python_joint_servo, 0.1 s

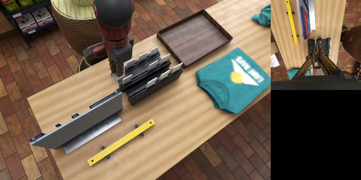R joints -9 5 22 103 0 51 -102, 530 84 1079, -1 0 -100, -94 -35 1, 3. Torso joints 253. Camera 830 49 1627, -37 13 -92, 21 98 6
arm.servo_j([-0.161, 0.088, 0.378, 1.790, 0.008, 0.889, -1.773])
arm.gripper.move(0.003)
torso.move(0.253)

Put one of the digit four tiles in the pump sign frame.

arm.servo_j([-0.076, 0.131, 0.347, 1.716, -0.004, 0.949, -1.851])
arm.gripper.move(0.000)
